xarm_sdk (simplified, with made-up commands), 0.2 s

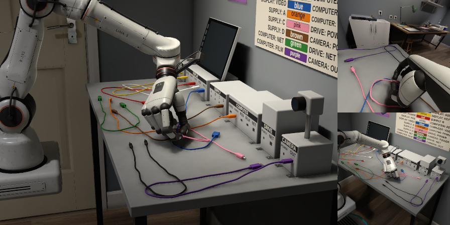R 539 -244 821, 31 -28 -91, -70 -72 -1, 0, tips 25 57 154, 28 84 155, 9 64 89, -15 61 80, -31 59 72. Base. Camera 186 -1503 1327, 23 92 -31, 97 -24 -1
arm.set_servo_cartesian([538.9, -243.8, 820.9, -179.3, -24.8, -44.7])
arm.set_gripper_position(0)
arm.move_thumb(24.9, 56.9, 153.9)
arm.move_index(27.9, 84.5, 155.2)
arm.move_middle(9.2, 64.4, 88.9)
arm.move_ring(-14.5, 61.2, 79.5)
arm.move_little(-31.2, 59.2, 72.1)
base.move(0.0, 0.0, 0.0)

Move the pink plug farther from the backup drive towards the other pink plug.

arm.set_servo_cartesian([534.6, -250.4, 824.3, -178.7, -24.7, -35.4])
arm.set_gripper_position(3)
arm.move_thumb(27.5, 75.5, 142.9)
arm.move_index(29.3, 67.0, 146.0)
arm.move_middle(9.2, 64.4, 88.8)
arm.move_ring(-14.9, 61.7, 79.2)
arm.move_little(-30.4, 58.8, 72.4)
base.move(-0.1, 0.1, 0.0)
